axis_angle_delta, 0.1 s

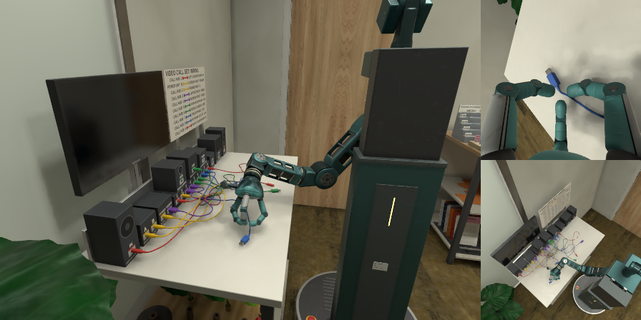R -273 445 33, -60 0 -80, 80 -2 -60, 22, tips 0 -19 137, 17 10 136, -17 10 137. Base. Camera -993 284 535, 91 22 -35, 23 -97 -1

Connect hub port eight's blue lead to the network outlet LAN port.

position: -0.7 -0.2 -0.4; rotation: 0.00 0.00 -1.00 5.0; gripper: 2.2; thumb: 0.0 -0.1 0.0; index: 0.1 0.1 0.0; middle: 0.0 0.0 0.0
base: 0.0 0.0 0.0
